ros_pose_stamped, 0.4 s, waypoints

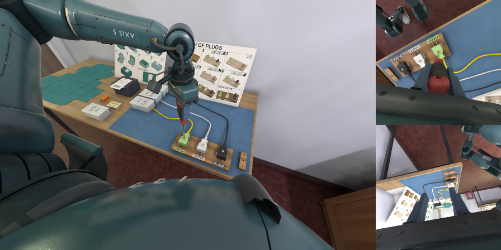R 456 -359 246, 1 66 -75, -100 0 -1, 44. L 386 169 188, -1 0 -100, 64 77 0, 33. Base. Head 23 49. Camera 101 30 483, 61 26 -75, 39 -92 0
right_pose: {position: {x: 0.4561, y: -0.3593, z: 0.2456}, orientation: {x: -0.662, y: 0.659, z: 0.248, w: 0.255}}
right_gripper: {position: 0.0445}
left_pose: {position: {x: 0.3856, y: 0.1692, z: 0.1879}, orientation: {x: -0.338, y: -0.941, z: 0.001, w: 0.004}}
left_gripper: {position: 0.0329}
base: {forward: 0.0000, left: 0.0000, turn_left: 0.000}
head: {pan: 0.399, tilt: 0.849}

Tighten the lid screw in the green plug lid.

right_pose: {position: {x: 0.4555, y: -0.3584, z: 0.2458}, orientation: {x: -0.662, y: 0.659, z: 0.252, w: 0.253}}
left_pose: {position: {x: 0.3875, y: 0.1700, z: 0.1859}, orientation: {x: -0.715, y: -0.699, z: 0.000, w: -0.002}}
left_gripper: {position: 0.0005}
base: {forward: -0.0003, left: 0.0003, turn_left: 0.000}
head: {pan: 0.397, tilt: 0.849}
